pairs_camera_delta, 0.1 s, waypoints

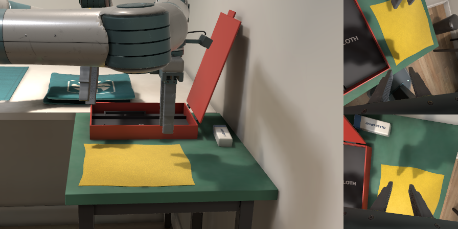R -13 23 1179, -5 95 30, 14 30 -94, 46. L -208 -41 1250, -6 99 -13, -12 -13 -98, 46. Base. Camera 1255, 4 -95 -30

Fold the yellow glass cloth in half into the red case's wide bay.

R: position x=+12 y=+34 z=-18 rotation rx=+0.0 ry=-1.4 rz=-0.3 | L: position x=+22 y=+74 z=-82 rotation rx=+16.1 ry=-8.4 rz=-0.4 | base forward=+0 left=+0 turn_left=+0.0
